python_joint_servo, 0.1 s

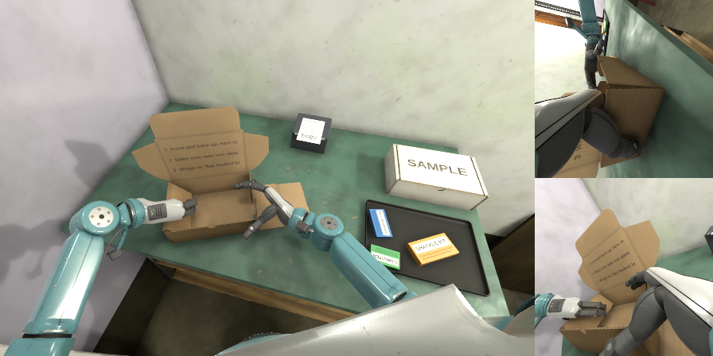R joints 1 11 -17 85 108 -30 -26, 443 -36 74, 13 97 -22, 99 -10 14, 96, tips 15 -28 113, 21 110 121, 4 114 120. L joints 18 15 -17 85 59 -58 -106, 516 128 31, 63 -10 -77, 12 99 -3, 42, tips 16 -19 125, 21 -80 125, 4 -72 125. Torso joints 406. Base. Head -15 52. Camera 111 -19 615, 60 -16 -79, -26 -97 0
right.servo_j([0.024, 0.186, -0.303, 1.476, 1.879, -0.519, -0.459])
right.gripper.move(0.096)
right.move_thumb(0.015, -0.028, 0.113)
right.move_index(0.021, 0.110, 0.121)
right.move_middle(0.004, 0.114, 0.120)
left.servo_j([0.323, 0.264, -0.289, 1.480, 1.023, -1.012, -1.849])
left.gripper.move(0.042)
left.move_thumb(0.016, -0.019, 0.125)
left.move_index(0.021, -0.080, 0.125)
left.move_middle(0.004, -0.072, 0.125)
torso.move(0.406)
base.move(0.000, 0.000, 0.000)
head.move(-0.260, 0.907)

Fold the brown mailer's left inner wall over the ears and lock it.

right.servo_j([0.026, 0.186, -0.305, 1.475, 1.878, -0.518, -0.452])
right.move_thumb(0.015, -0.028, 0.114)
right.move_index(0.021, 0.109, 0.121)
left.servo_j([0.322, 0.269, -0.283, 1.473, 1.045, -1.014, -1.867])
left.gripper.move(0.027)
left.move_thumb(0.017, -0.034, 0.122)
left.move_index(0.021, -0.069, 0.124)
left.move_middle(0.004, -0.068, 0.124)
